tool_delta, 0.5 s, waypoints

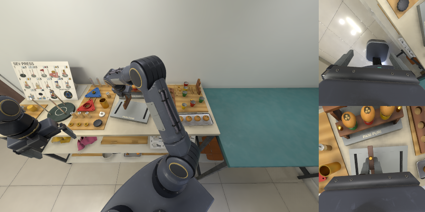R -226 559 557, 7 94 33, 98 0 -19, 11. L -405 438 163, 0 100 0, 75 0 66, 110. Base. Head -41 50. Camera 688, 0 77 64, 100 0 0

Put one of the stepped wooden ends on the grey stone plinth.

R473420517499501502489 L500500500
